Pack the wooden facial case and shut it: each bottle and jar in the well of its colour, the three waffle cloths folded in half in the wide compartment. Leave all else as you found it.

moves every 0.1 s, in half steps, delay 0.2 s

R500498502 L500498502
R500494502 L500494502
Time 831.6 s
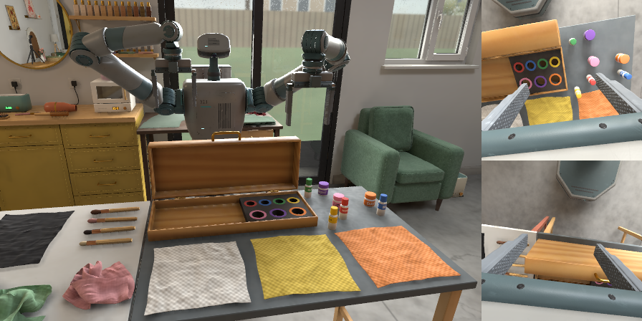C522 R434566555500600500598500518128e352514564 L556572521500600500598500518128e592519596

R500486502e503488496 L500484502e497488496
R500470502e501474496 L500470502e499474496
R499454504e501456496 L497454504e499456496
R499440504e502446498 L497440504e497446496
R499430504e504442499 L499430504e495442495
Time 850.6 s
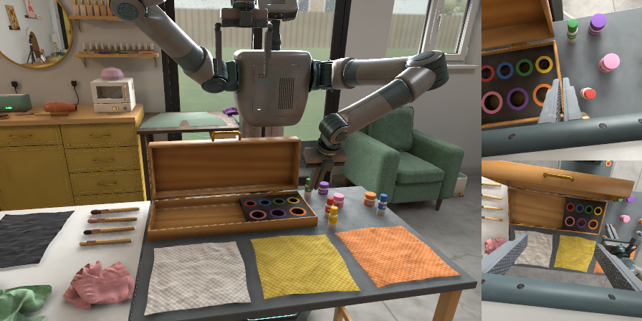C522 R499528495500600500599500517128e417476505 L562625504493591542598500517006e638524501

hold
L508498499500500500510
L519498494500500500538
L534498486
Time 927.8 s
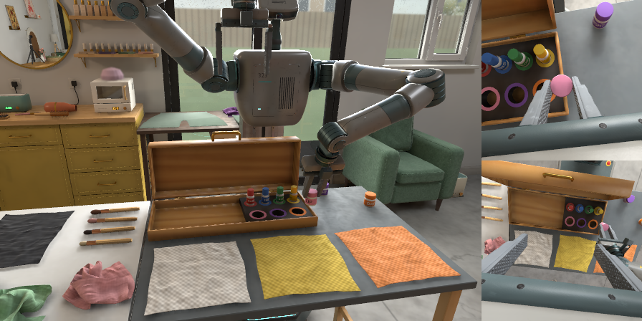C522 R499528495500600500599500517128e417476505 L559631501493591541598500518039e637537500

L429502485
L429502487
L429502489
L429502489
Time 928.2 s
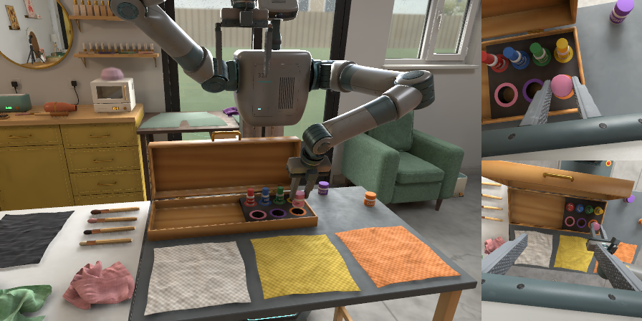C522 R499528495500600500599500517128e417476505 L547631498493591542598500518039e627538495

L429504489e432512482
Re502504496 L429504489e428510481
L429506489
L429508489
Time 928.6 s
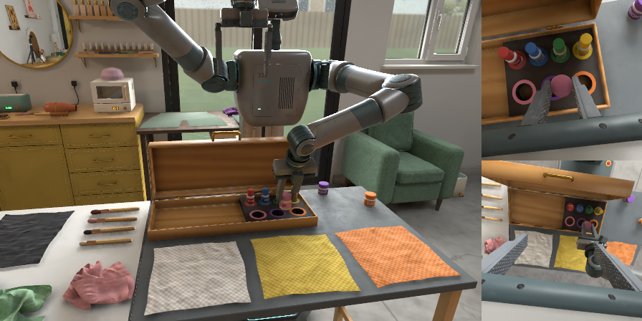C522 R499528495500600500599500517128e417476505 L535632496493591541598500518039e616540491

L433506490
L439504491
L446504494
L456504495
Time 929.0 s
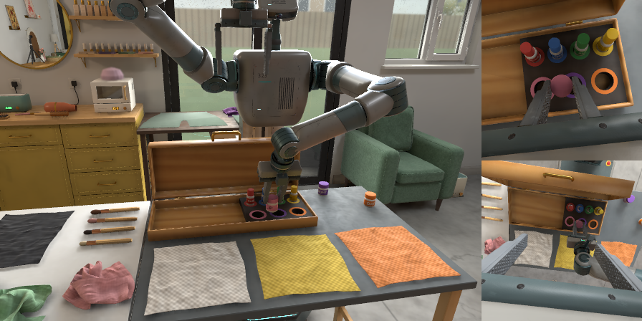C522 R499528495500600500599500517128e417476505 L524633494493591542598500518039e605542489

L464504496
L472504497
L480502498
hold
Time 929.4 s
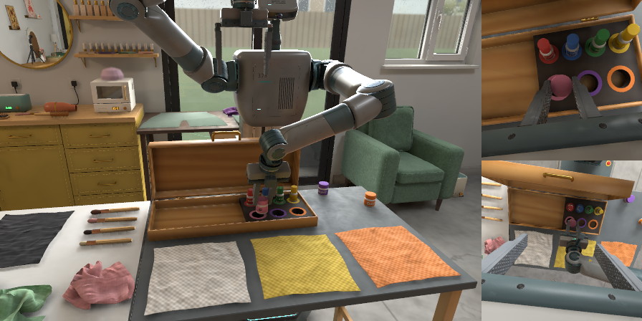C522 R499528495500600500599500517128e417476505 L516634492492591541598500518039e597544488

hold
hold
hold
hold
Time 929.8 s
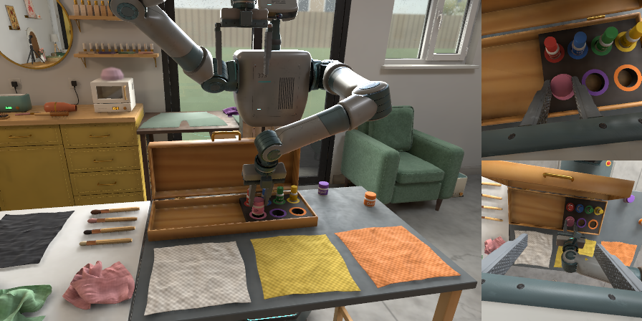C522 R499528495501600500599500517128e417476505 L513635492492591541598500518039e595545488

hold
hold
L504498502
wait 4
L502500502
L502504502
L502508502
L502510502
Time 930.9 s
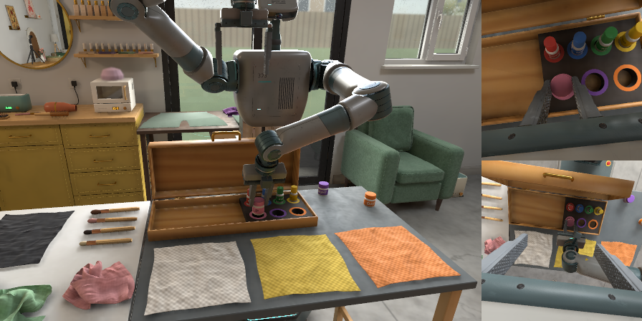C522 R499528495501600500599500517128e417476505 L513635492492591541598500518039e595545488

L502512502
L502512502
L502512502
L502512502
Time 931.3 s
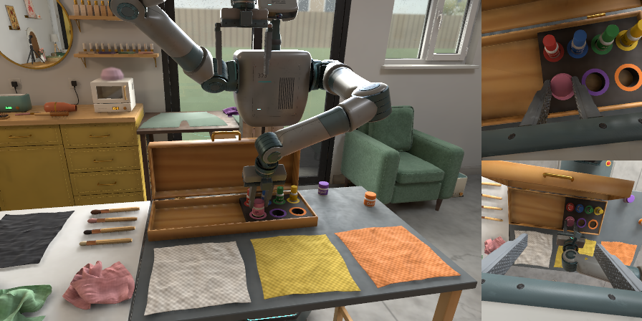C522 R499528495501600500599500517128e417476505 L513637492492591541598500518039e595546488

L502512502
L502512502
L502512502
L502512502
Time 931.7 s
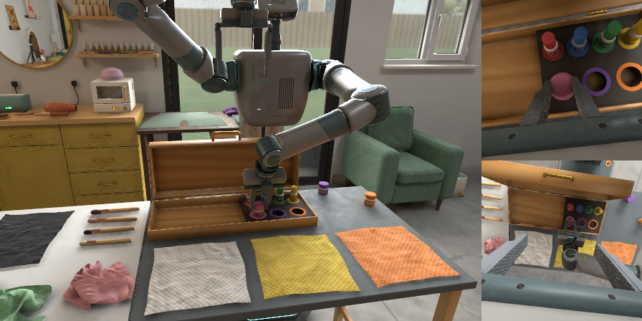C522 R499528495501600500599500517128e417476505 L513639492492591541598500518039e594547488

L502512502
L502512502
L502510502
hold
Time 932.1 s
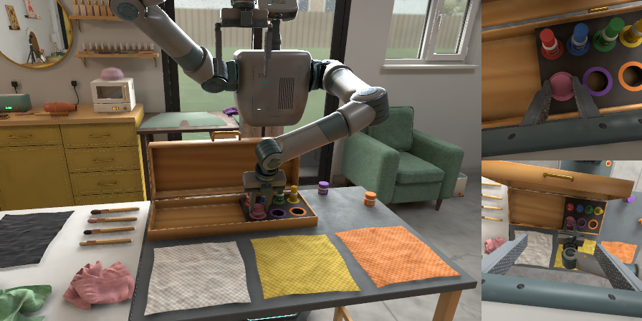C522 R499528495501600500599500517128e417476505 L513641492492591541598500518039e594549488

hold
L502498502
hold
hold
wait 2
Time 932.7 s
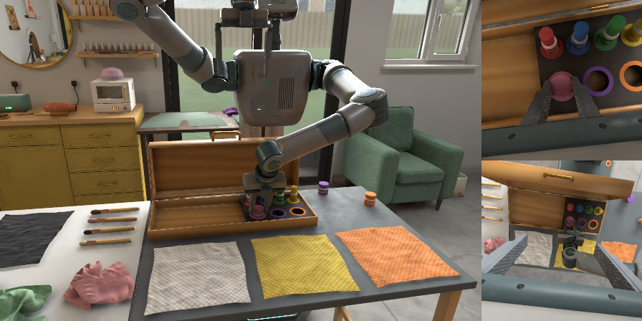C522 R499528495501600500599500517128e417476505 L514642492492591541598500518039e594550489

hold
L500498502500500500510
L500498502500500500508
hold
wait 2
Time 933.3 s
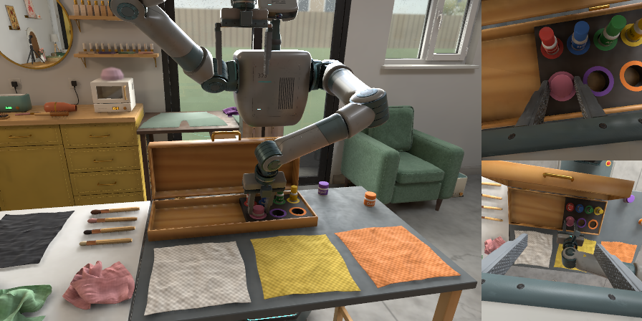C522 R499528495501600500599500517128e417476505 L513642492492591541598500518047e594550489

hold
L502490502
L502480502
L504464502
L506452503
L521442507
L541438511
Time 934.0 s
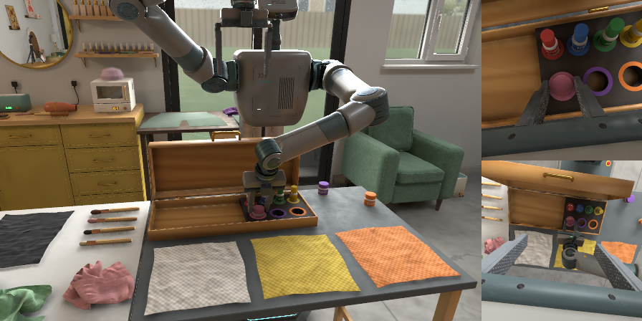C522 R499528495501600500599500517128e417476505 L513640492492591541598500518047e594548488

L567448516
L588460519
L604476525e595474515
L610486527502500500503
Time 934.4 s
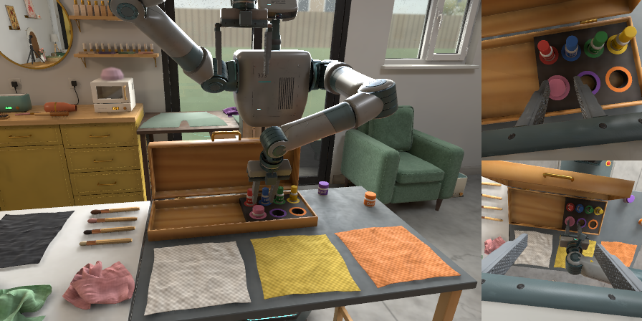C522 R499528495501600500599499517128e417476505 L518631493492591541598500518047e601542489

L611492534
L612494538
L612494544
L611496546500502498503e596484538
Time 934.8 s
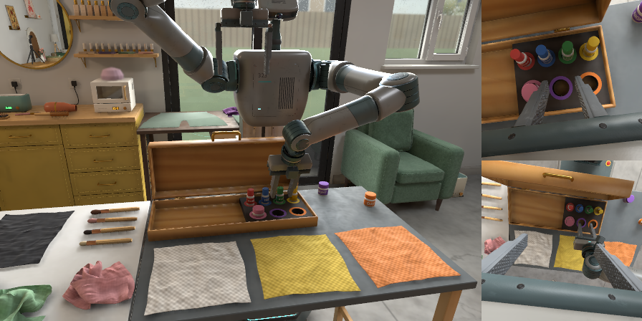C522 R499528495501600500599499517128e417476505 L535628496492591541598501518050e617538492

L607498549
L601498550
L594498554
L588500557500500500503
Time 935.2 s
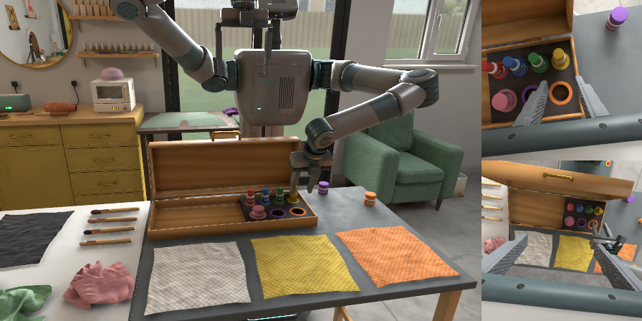C522 R499528495501600500599499517128e417476505 L553628503492591541598500518053e634536498

L581502566e577494550
L575506578
L570508591
L562512600
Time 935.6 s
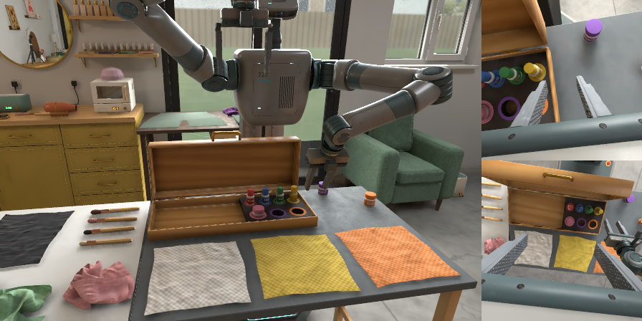C522 R499528495501600500599499517128e416476505 L567628512492591541598500518056e648535506

L554516605
L546520606502500498503e547514542
L534524599
L523526589
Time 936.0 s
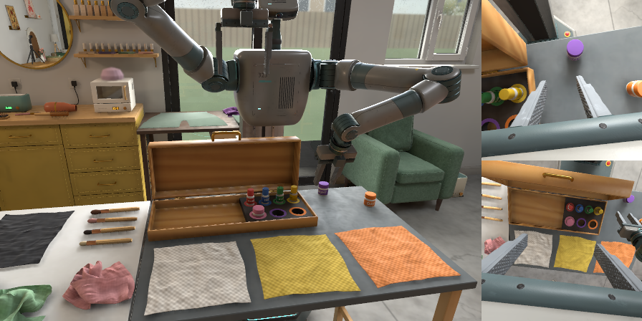C522 R499528495500600500599500517128e417476505 L578630527492591541598500518056e659536515

L515528576
L508528563
L504524549
L502516534
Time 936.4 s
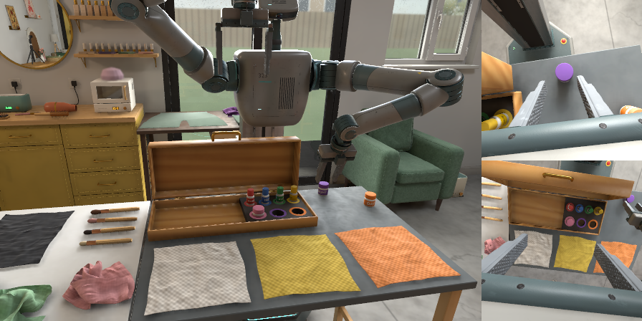C522 R499528495500600500599500517128e417476505 L582634541493591541598500518059e665539519

L500510520
hold
hold
hold
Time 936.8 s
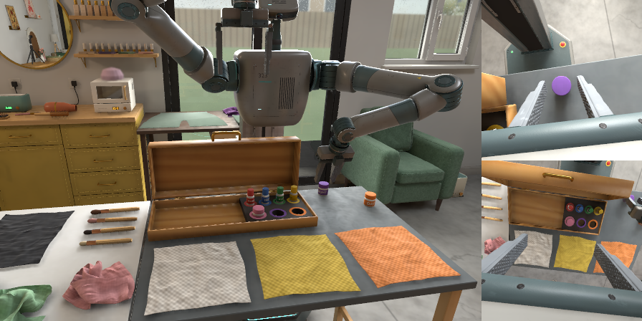C522 R499528495500600500599500517128e417476505 L583638548493591542598500518059e666543521

L500498502
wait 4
L498504502
L498512502
L498522502
L498530502e493520495
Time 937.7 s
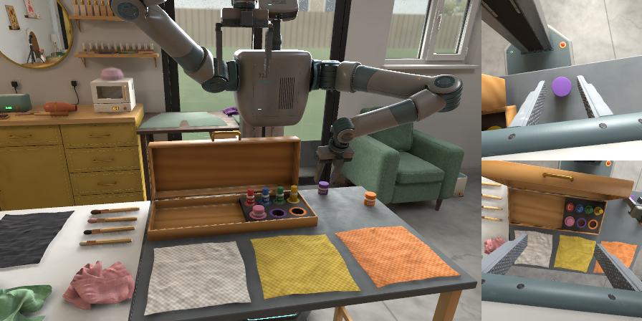C522 R499528495500600500599500517128e417476505 L583638548493591542598500518059e666544521

L498532502e495520495
L498528500e491514493
Le498510498
L500508502
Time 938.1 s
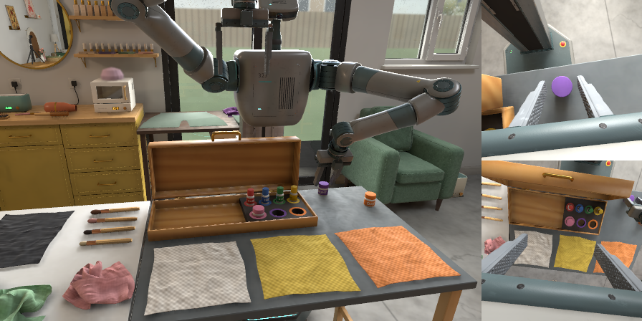C522 R499528495500600500599500517128e417476505 L583642548493591542598500518059e665546520

hold
L500500502500500500474
hold
hold
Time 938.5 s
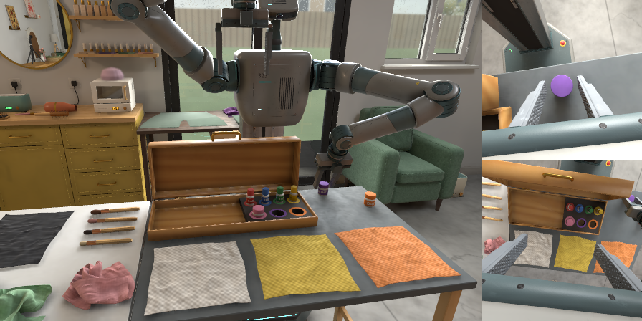C522 R499528495500600500599500517128e417477505 L583645548493591542598499518059e664548520

hold
hold
L500498502498500500492
hold
hold
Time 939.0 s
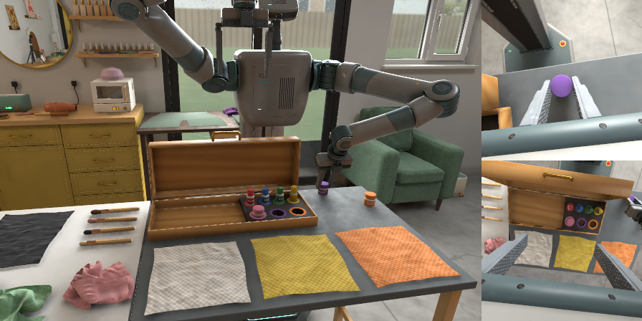C522 R499528495500600500599500517128e417477505 L583645548493590542598499518039e664548520

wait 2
L500496502
L500492502
L500488502
L500486502
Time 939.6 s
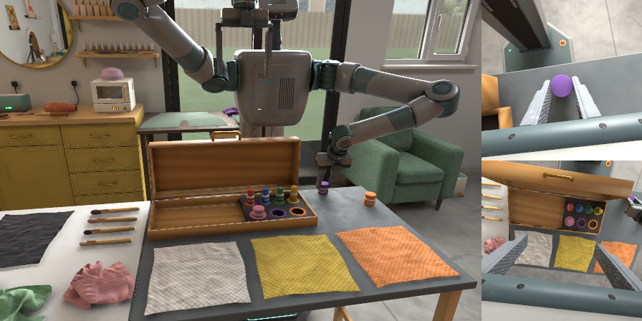C522 R499528495500600500599500517128e417477505 L583644548493591541598499518039e664548520

L500484502
L500484502
L500482502
L500484502
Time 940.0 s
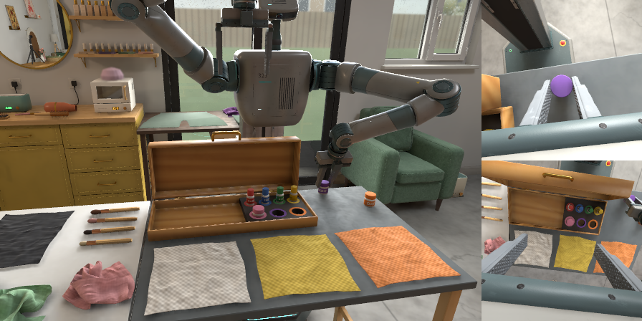C522 R499528495500600500599500517128e417477505 L583643548493591541598500518039e664547520

L500484500
L498484500
L498484500
L498484500
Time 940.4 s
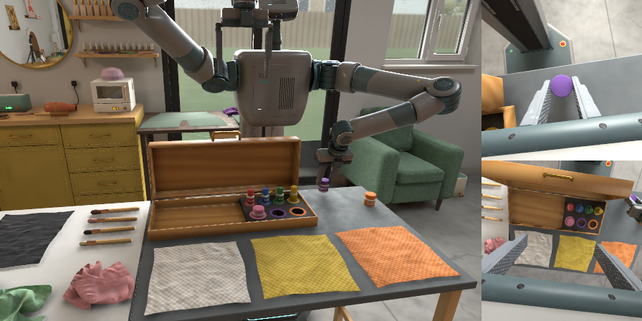C522 R499528495500600500599500517128e417477505 L583640548493591541598499518039e665545520

L500484500
L500484498
L500484498
L498484496
